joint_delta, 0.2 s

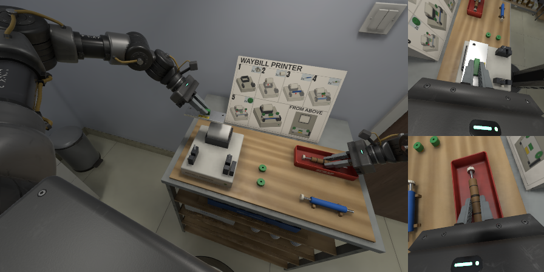R joints 83 24 -123 40 -34 63 -143, 662 -231 34, -9 70 -71, 99 12 0, 19. L joints 109 53 -123 98 -27 34 -113, 563 244 194, 9 -73 -67, -99 -12 0, 12. Torso joints 733. Base. Camera 121 34 606, 60 29 -75, 44 -90 0

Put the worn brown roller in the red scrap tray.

R499499499498501501500517 L500501500501500500500488 B500500500
